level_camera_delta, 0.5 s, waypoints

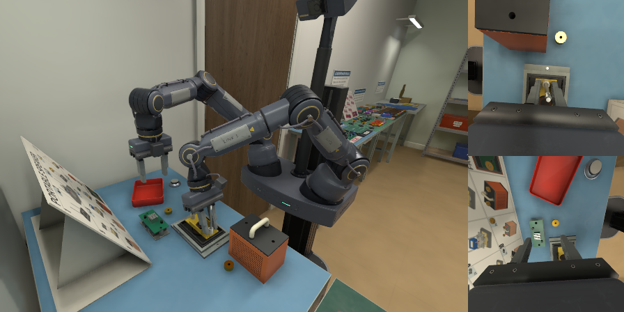R -229 336 597, 0 100 0, 70 0 71, 59. L -46 451 505, 23 95 -23, -71 1 -71, 21. Base. Camera 499, 2 40 92, 100 -6 0

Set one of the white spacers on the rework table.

R502500519500500500500 L500499500500500500490 B500500500
